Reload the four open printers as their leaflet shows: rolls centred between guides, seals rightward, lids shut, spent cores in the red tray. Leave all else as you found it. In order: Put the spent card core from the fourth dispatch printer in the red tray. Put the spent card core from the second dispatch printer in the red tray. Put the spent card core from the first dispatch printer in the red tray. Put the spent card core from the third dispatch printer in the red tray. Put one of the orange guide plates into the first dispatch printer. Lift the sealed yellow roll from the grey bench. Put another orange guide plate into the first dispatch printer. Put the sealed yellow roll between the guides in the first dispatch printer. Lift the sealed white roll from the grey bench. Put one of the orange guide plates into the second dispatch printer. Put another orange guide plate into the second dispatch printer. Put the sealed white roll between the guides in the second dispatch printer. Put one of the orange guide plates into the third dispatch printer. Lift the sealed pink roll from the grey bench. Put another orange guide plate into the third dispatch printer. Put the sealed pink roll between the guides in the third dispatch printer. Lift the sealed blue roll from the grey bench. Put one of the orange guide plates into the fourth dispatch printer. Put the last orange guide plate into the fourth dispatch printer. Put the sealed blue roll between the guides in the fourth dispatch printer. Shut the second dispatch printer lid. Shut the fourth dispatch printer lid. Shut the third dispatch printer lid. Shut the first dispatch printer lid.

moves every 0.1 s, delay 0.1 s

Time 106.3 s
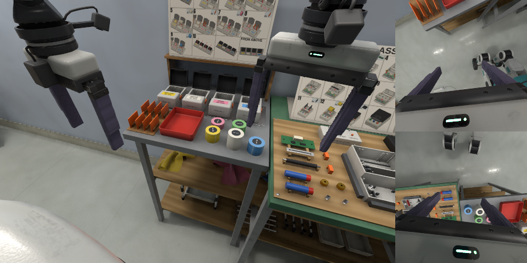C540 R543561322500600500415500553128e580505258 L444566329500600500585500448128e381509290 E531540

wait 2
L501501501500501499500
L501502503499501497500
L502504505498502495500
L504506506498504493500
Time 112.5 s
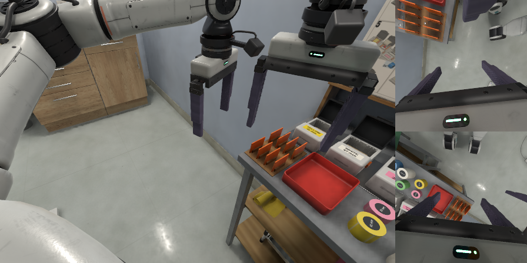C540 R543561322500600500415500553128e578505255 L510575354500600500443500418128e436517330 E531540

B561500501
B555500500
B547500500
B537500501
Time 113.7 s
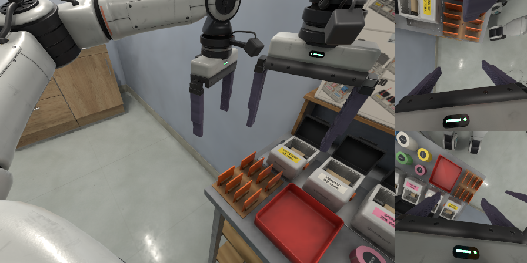C540 R543561322500600500415500553128e579504259 L510575354500600500443500418128e435517332 E532540

R500500499 B501500432
B501500434
L500500500 B500500440
B500500450
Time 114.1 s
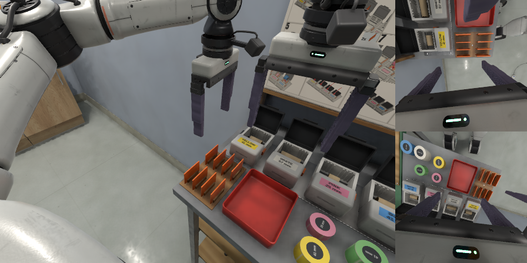C540 R543561322500600500415500553128e579504259 L510575354500600500443500418128e436517332 E531540

B500500464
R499500501 L499500501 B500500481
L498500501
R498500500
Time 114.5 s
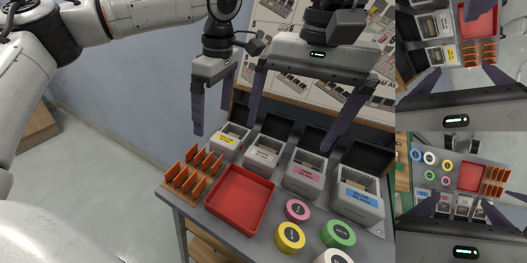C540 R543561322500600500415500552128e580505258 L510575354500600500443500418128e438517333 E531540

R499500500 L499500500
hold
hold
E492504
E470514
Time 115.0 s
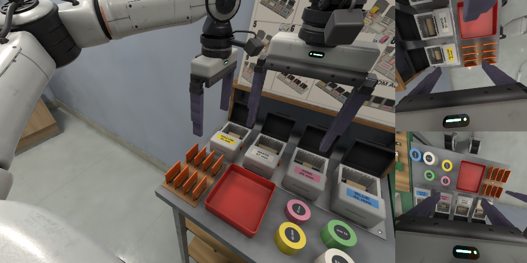C540 R543561322500600500415500552128e580505258 L510575354500600500443500418128e438517333 E531540

E443526
E427533
E433530
hold
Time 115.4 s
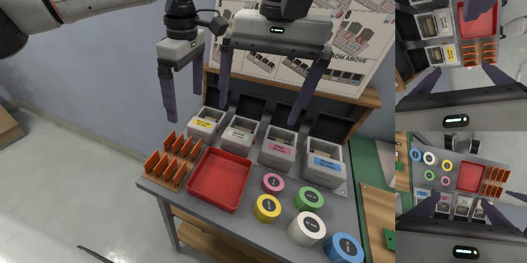C545 R525559330500600500407500536128e574503273 L487574355500600500460500408128e420516321 E521545

hold
hold
hold
hold
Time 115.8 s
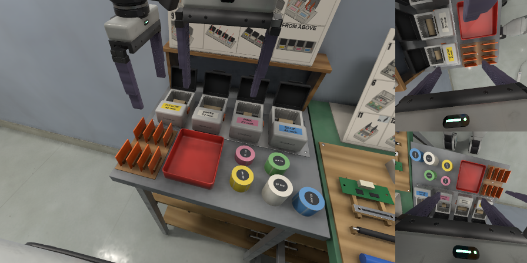C549 R511558333500600500402500522128e567502284 L469572352500600500474500404128e408515309 E512549

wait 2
R517511506500500500473 L516507506500500500460
R535521512500501500460 L532514513500500500460
R546527516500502500460 L542519516500500500460
R546527516500501500460 L543519516
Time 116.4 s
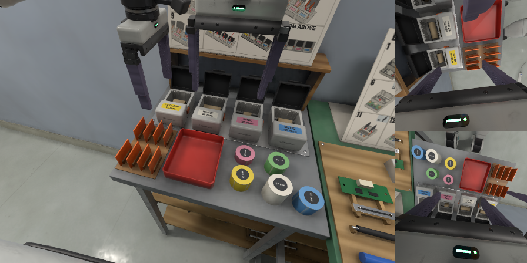C549 R518562336500600500402500522128e573504285 L475575355500600500474500403128e414516312 E512549

R544527515500501500460 L542519516
R545527515500502500460 L542519517501501500460e546508508
R546527515 L543520517501501500460e549508505
R546527516500501500500 L542519517501500500460
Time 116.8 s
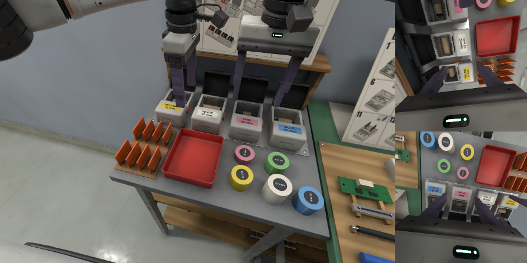C549 R538574342500600500403500524088e585511284 L494584362500600499473499404086e434520317 E512549

R546527516 L538517515501500500465
R545527516500502500500 L532515513
R542524515 L519510508
R535521512501501499500 L506506504
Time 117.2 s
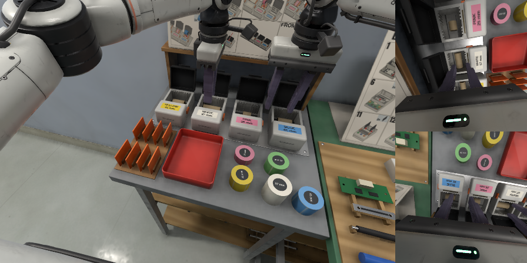C549 R558586349499600499403499526048e592519283 L510591368499600499473499404030e456526316 E512549

R520514507
R506507502
L500500500
hold
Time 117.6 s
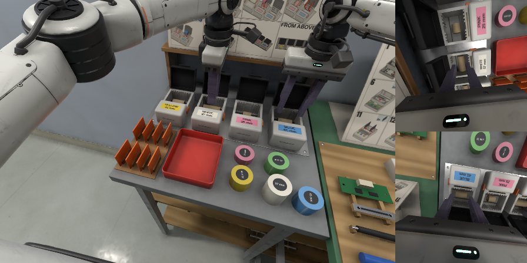C549 R567593352500600500404500527048e595523282 L512593369500600500473500404030e459527316 E512549

hold
hold
R500504500 L500503500
R500509500 L499508500
R500519500 L499519500
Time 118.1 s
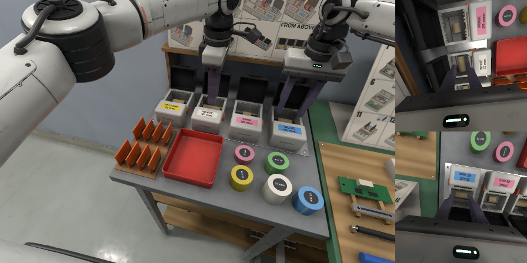C549 R567593352500600500404500527048e595523282 L512593369500600500473500404030e458527316 E512549

R500526500e500509502 L500526501
R500523500 L500522500
R499515500 L501513500
R499508500 L500506500
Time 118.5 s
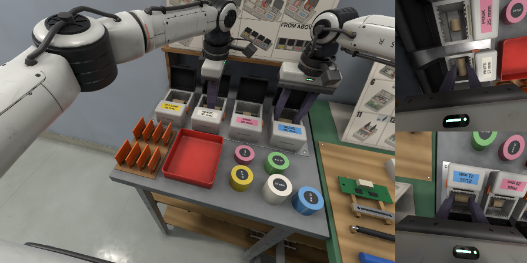C549 R568603352500600500404500527048e595527283 L512602369500600500473500404030e458532317 E512549

R500505500 L500504500
hold
hold
R500500500500500500485 L500499500500500499488
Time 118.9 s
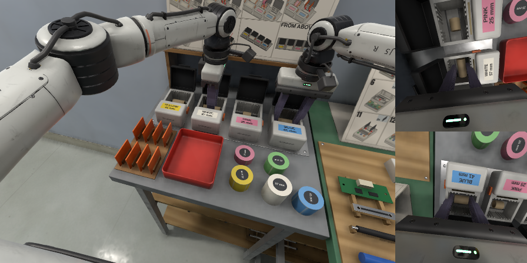C549 R567605352500600500404500527048e595528283 L512604369500600500473500404030e458533317 E512549

hold
L500500500
hold
hold
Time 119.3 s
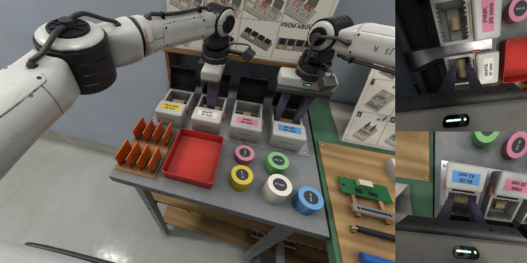C549 R567605352500600500404500527040e595528283 L512604369500600500473500404030e457533317 E512549

hold
R500498500500500500492 L500499500
R500492500 L500492500500500500494
R500483500 L500483500
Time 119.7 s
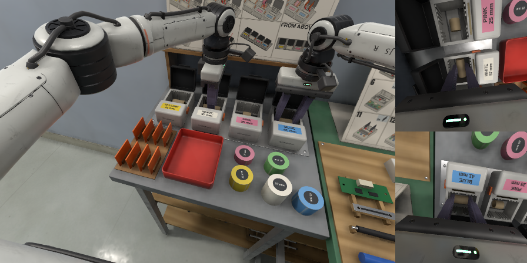C549 R567605352500600500404500527040e595528283 L512604369500600500473500404024e457533317 E512549

R500473500 L500473500
R499466498 L499467497e501480499
R494468489 L495468484
R489473480 L489474470
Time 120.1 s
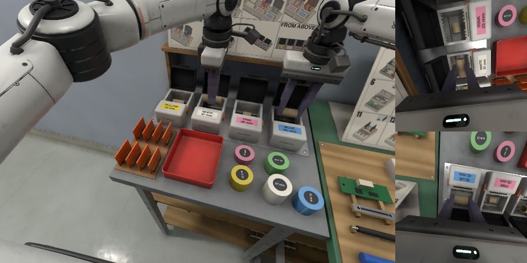C549 R567593352500600500404500527040e595523282 L511592368500600500473500404024e457527316 E512549

R483482472 L485484459
R480492466 L483494452e457488500
R479499463 L482500448e459490497
R478500463e511491489 L481501447
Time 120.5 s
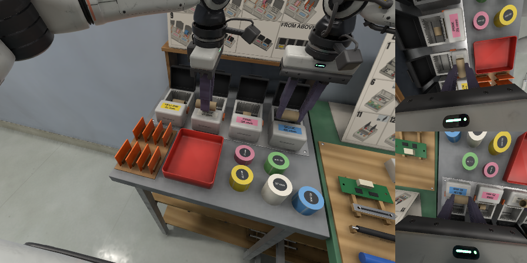C549 R559586339501600501404500527040e601517277 L505586349501600501473501404024e439519317 E512549

R479500466 L481502447
R482500470 L482503448
R489501480 L484510454499501501500
R496500492 L487517461
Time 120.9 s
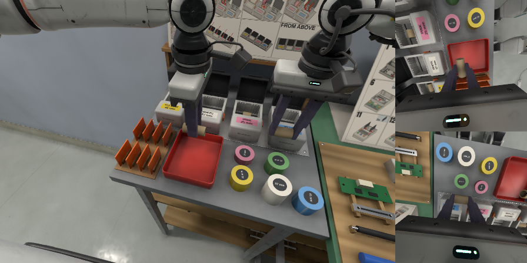C549 R551586325501600501404500527040e605514273 L497587327501600501473501404024e423517315 E512549

L492518474
L496511490
L500505498
hold
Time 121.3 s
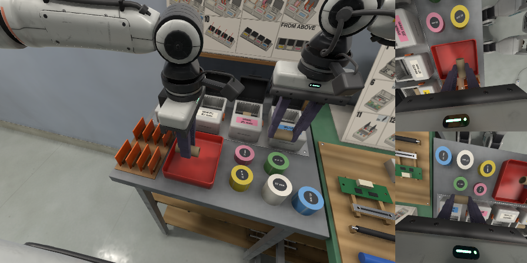C549 R551586324500600500404500527040e605514273 L494593319500600500472500404024e419519314 E512549

L500501500
hold
hold
hold
L500514500e501503501
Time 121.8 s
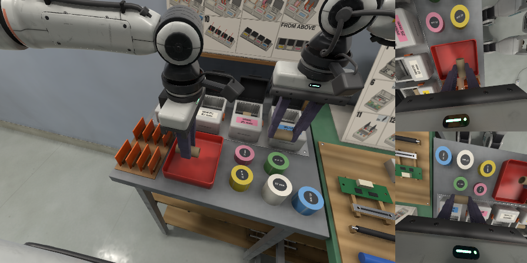C549 R551586324500600500404500527040e605514273 L494593319500600500472500404024e419520314 E512549

L500528500e501508502
L500526500e503512503
L500516500e501509502
R500500500 L500509500
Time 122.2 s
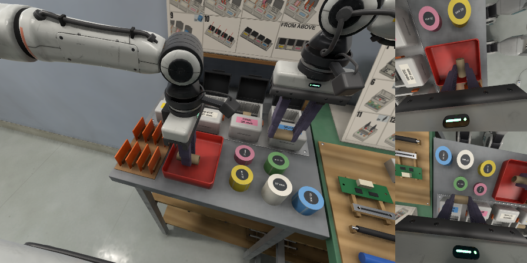C549 R551586324500600500404500527040e605514272 L494603318500600500472500404024e420523315 E512549

L500505500500500500510
hold
hold
hold
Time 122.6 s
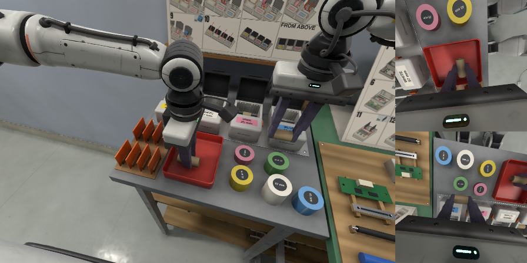C549 R551587324500600500404500527040e605514273 L494605319500600500472500404033e420524316 E512549

L500498500
L500486500
L500472502500498500500
L498466510500492500500
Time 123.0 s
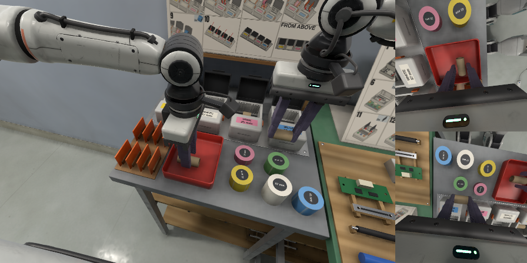C549 R551587324500600500404500527040e605514273 L494600319500600500472500404034e420523315 E512549

L496468519500485500500
L496478523500482500500e498487496
R497500499 L496489524500481500500
R483500496 L496496524500481500500
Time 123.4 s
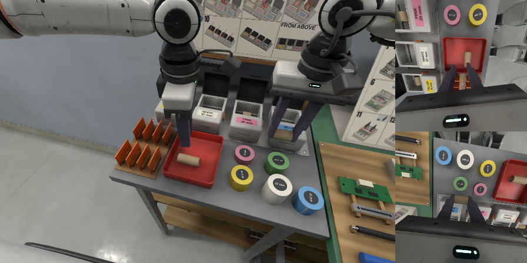C549 R551586324500600500404500527040e605514273 L492589327500600500494500400034e418517314 E512549

R466500492 L495499524500481500504
R456500489 L495501524500481500500
R454500488e473492515 L496501524500481500507
R454500488500501501500 L496500524500481500500
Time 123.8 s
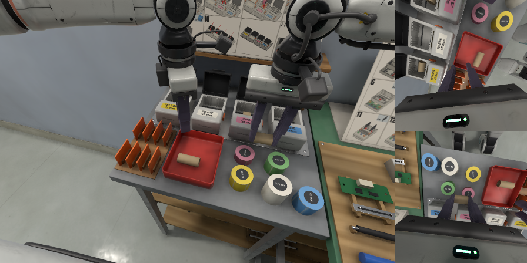C549 R536586320501600500404501527040e599513277 L491588337500600500523499403040e419517314 E512549

R454500487 L495500524501481500500
R453500487 L495501524501482500500
R454500488 L496500524500482500505
R454503489 L496500524500481500500
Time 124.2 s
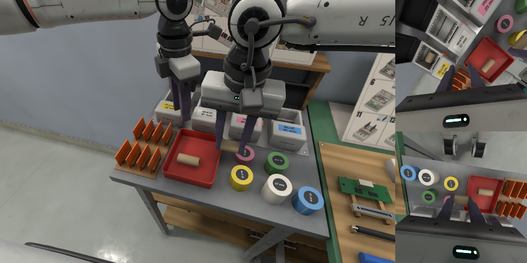C549 R516586315500600500404500528040e585511283 L489588348500600500550499413046e421518315 E512549

R456506489e464499509 L496500524501481500500e508498502
R462512490 L496500524501481500500e508498501
R470516492 L496499524501481500500e510500502
R483514495 L496500524500482500500e510502502
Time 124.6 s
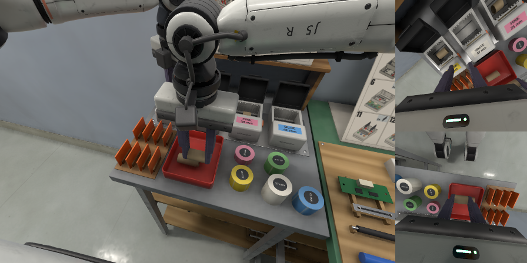C549 R498590311500600500404500528040e570511288 L487588358500600500573499431046e424518315 E512549

R494508498 L495501524500482500503
R500503500 L496503524501481501500
L496506524501481501500
L496509524501481500500
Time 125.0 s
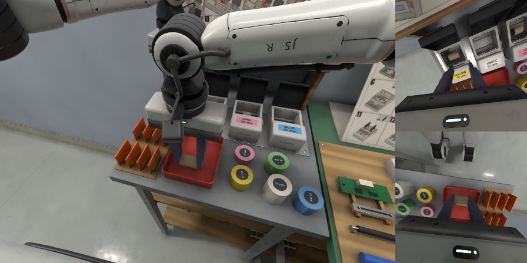C549 R495593310500600500404500528040e566513289 L485589369500600500589500454048e430520317 E512549

L496510522501483500500
L497508514500490500500
R500500500 L499504505
hold
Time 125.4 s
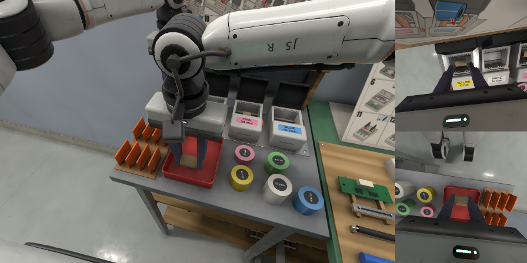C549 R495593310500600500404500528040e566513289 L483593376500600499596500473049e436523318 E512549

L500501500501500500500
hold
L500500500
R500502500
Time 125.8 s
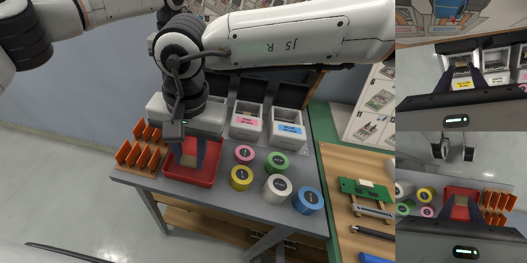C549 R495593310500600500404500528040e566513289 L483593376500600500596500473049e436524318 E512549

R500512500 L500503500
R500522500 L500509500
R500523500 L500519500
R500518500 L500526500
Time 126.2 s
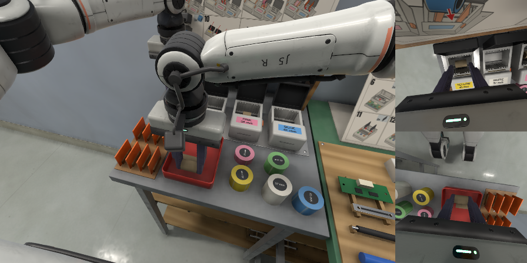C549 R495600310500600500404500528040e566515290 L483596376500600500596500473049e436524318 E512549

R500513500 L500523500e500509501
R500508500 L500515500e500503500
R500505500 L501508500
R500503500 L501505500
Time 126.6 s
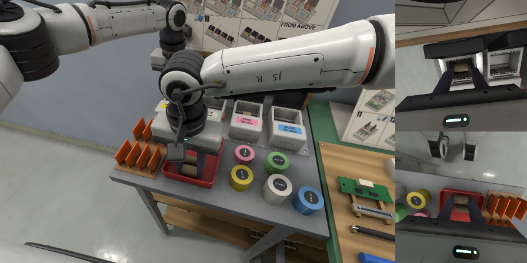C549 R495605310500600500404500527040e565518291 L483604376500600500596500473049e436528319 E512549

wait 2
R500500500500500500510 L500499500500500500484
R500500500500500500508
L500500500
hold
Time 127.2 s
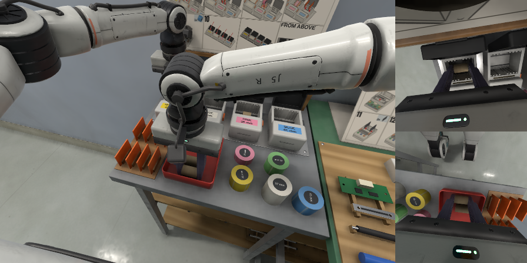C549 R495605310500600500404500527040e565519291 L484605376500600500596500473049e436529319 E512549

hold
hold
R500498500 L500499500500500500493
R500485500 L500492500
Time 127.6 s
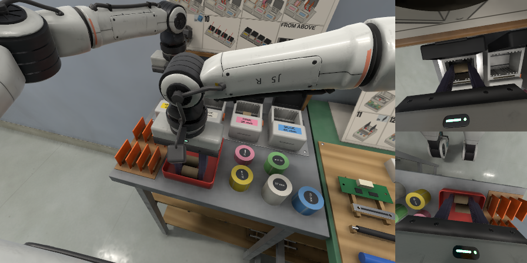C549 R495605310500600500404500527048e565519291 L484605376500600500596500473040e436529319 E512549

R501472502 L500483500
R508464509 L500473500
R516464518 L500468500
R524476527501500500500 L500478500
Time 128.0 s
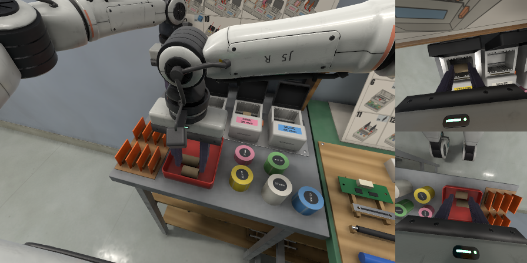C549 R496595311500600500404500527048e567514289 L484598376500600500596500473040e436526318 E512549

R529490533501500499496 L500492499
R533498537 L500500500
R533500538501500499492e512503498 L501499498
R533501538 L506489485
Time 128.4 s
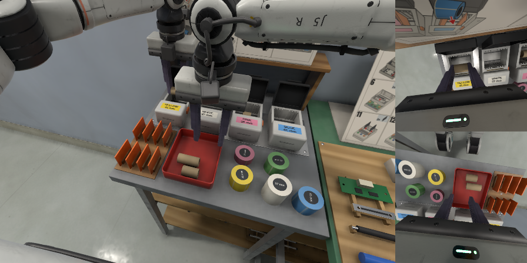C549 R508588325500600501404500528048e574514288 L484592376500600500596500473040e436523318 E512549

R533500537502500500500 L511479472
R532500536 L514483462e483482494
R533500537502500499500 L516494457e486487495
R532502538 L516500455e489490496
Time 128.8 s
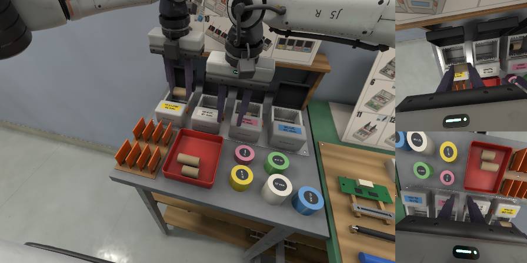C549 R523588341500600502404499527040e577516288 L488586366500600501596500473040e430518316 E512549

R531504537502500499500 L516501455
R528509532 L517502455
R523512526 L517506457
R513510515 L514512463
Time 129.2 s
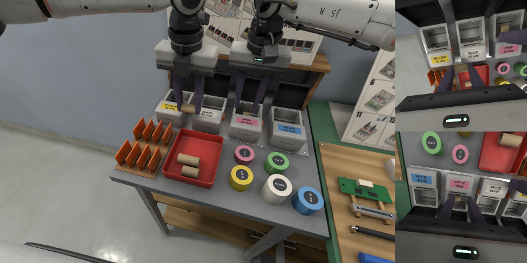C549 R536590356501600504404500527040e575521290 L495587346500600501596500473040e427514315 E512549

R504505505 L511517471e504502501
R499502501 L506514483e504502501
L502508494e501503501
Le499501500
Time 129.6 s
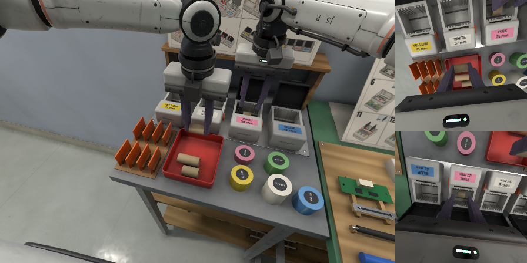C549 R540593360501600504404500527040e573524291 L500592334500600500596501473040e428514315 E512549

L500501501
hold
hold
R500503500 L500513500
